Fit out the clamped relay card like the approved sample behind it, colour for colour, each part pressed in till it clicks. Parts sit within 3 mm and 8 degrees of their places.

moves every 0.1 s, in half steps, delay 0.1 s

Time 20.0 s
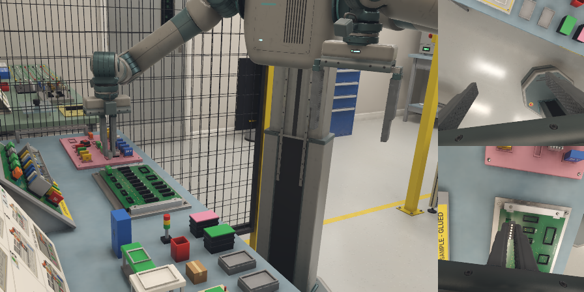C518 R422609549500600500588500548011e417555636 L566558451500600500414500551128e648504467

R533540427
R516546465
R505534494
hold
hold
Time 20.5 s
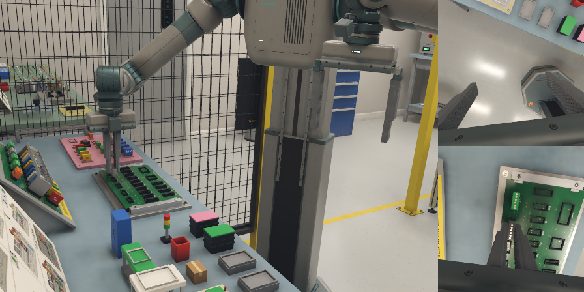C518 R427617537500600499588500548011e422562621 L566558451500600500414500551128e649504467

hold
hold
R501506498503500500500
R502512501
R502520501
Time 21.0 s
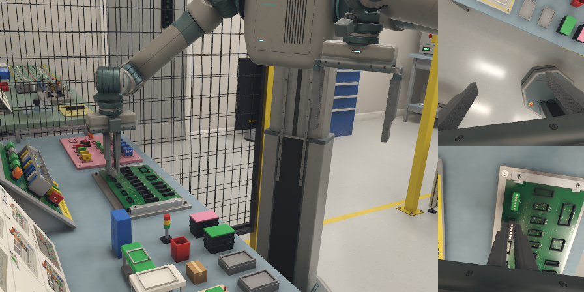C518 R427618536500600500588499548011e422562621 L566558451500600500414500551128e649504467

R501524506
R501530506
R501532508
R501534508
R501530508
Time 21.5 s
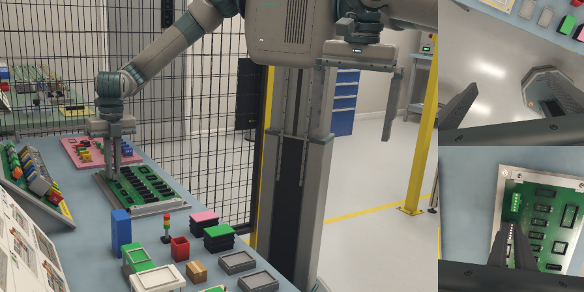C518 R427620537500600500588501548011e423563621 L567557452500600500414500551128e648504467

R501514506
R502498501
R500494500
hold
hold
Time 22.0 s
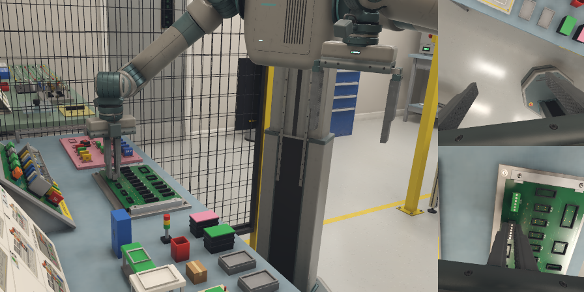C518 R427620537500600500588499548011e423563621 L566558451500600500414500551128e648504467

hold
hold
R502498501
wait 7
R502498501500500500510
R502498501500500500508
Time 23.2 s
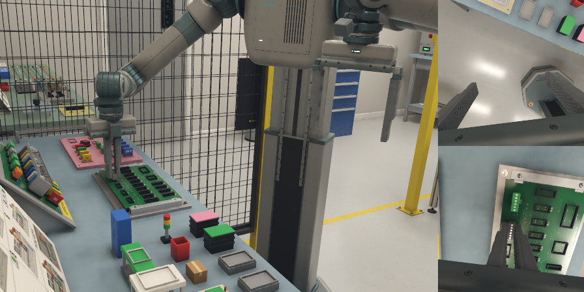C518 R427620537500600500588500548011e423563621 L566557451500600500414500551128e648504467

R500498503
R497482508
R493458517
R484446543
R473454579
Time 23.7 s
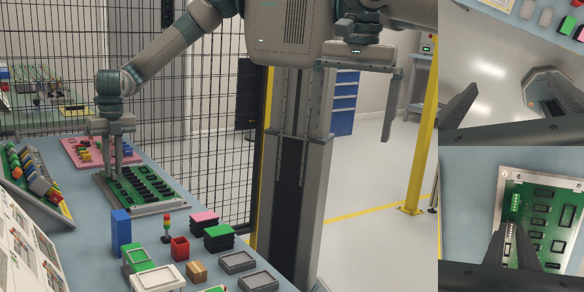C518 R426618537500600500588500548019e422562621 L566558451500600500414500551128e649504467

R463472606
R458488620500500500503
R456494622
R456498622e479434618
R455498620
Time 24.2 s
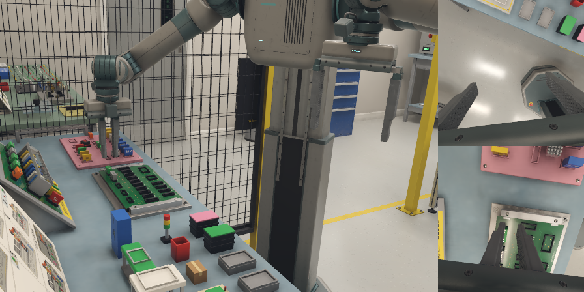C518 R419612558500600500588500548022e417554643 L566557452500600500414500551128e649504467

R455498620
R456498622501500498500
R456498622
R459500618
R461504612
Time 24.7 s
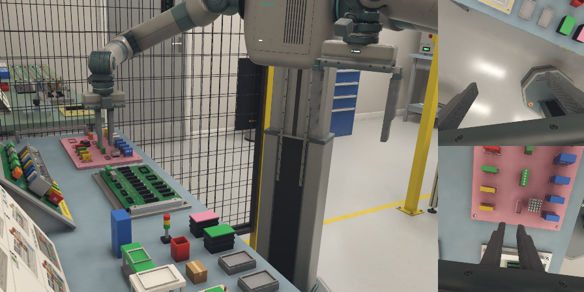C518 R409612584500600500588500548022e414534668 L566557451500600500414500551128e648504467

R465510596
R473516574
R484518550
R492512529
hold
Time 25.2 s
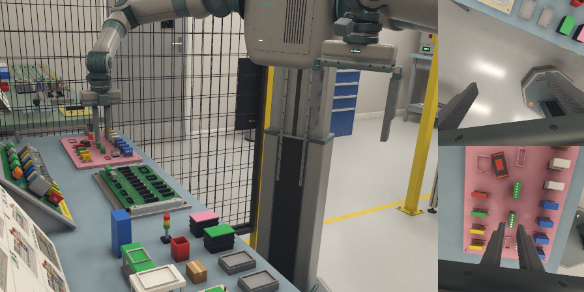C518 R402615603500600500588500548022e410508678 L566557451500600500414500551128e648504467

hold
hold
hold
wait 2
R503500502
hold
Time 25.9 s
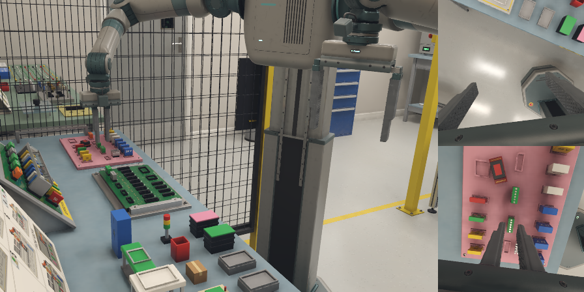C518 R401615604500600500588499548022e410506678 L566557451500600500414500551128e648504467

hold
hold
R502516501499498502500
R502532501
R502540501
R502534501
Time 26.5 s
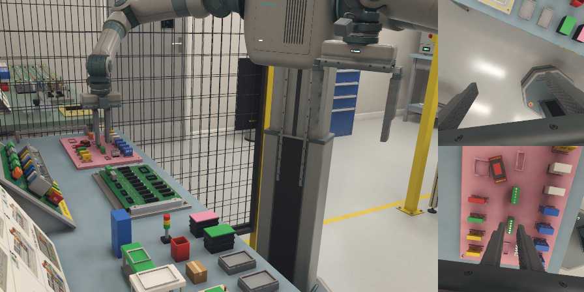C518 R401618604500600500587500549022e411510679 L566557451500600500414500551128e648504467

R502522501
hold
R502502501
hold
R503498502500500500478
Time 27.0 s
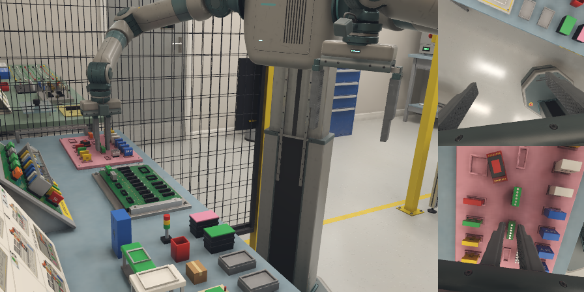C518 R401623604500600500587500549022e413517679 L566557451500600500414500551128e648504467

hold
hold
R502498501
R502494501
R502474501
R505448496
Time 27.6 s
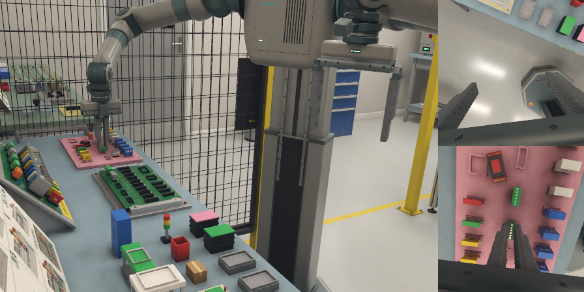C518 R401623604500600500587500549011e413517679 L566557451500600500414500551128e648504467

R513428472
R527424443
R537444418
R542464402
R544484391
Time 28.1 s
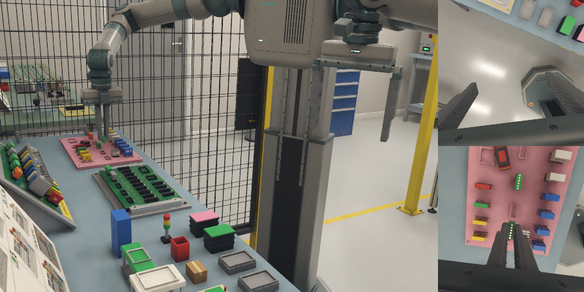C518 R404611596500600500587500549011e411516677 L566557451500600500414500551128e648504467

R547492384
R550496380
R552498380
R551498382
R551498382
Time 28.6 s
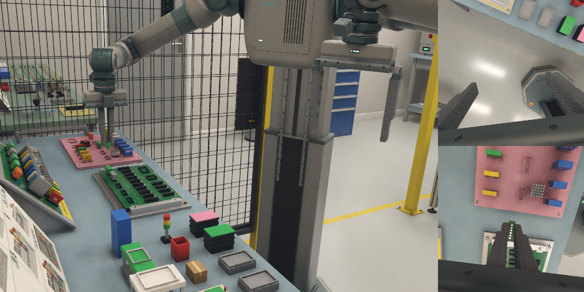C518 R414609572500600500587500549011e414544657 L566557451500600500414500551128e648504467

R550496383
R548498382
R548498382
R548500382e527532371
R549508388e530526381
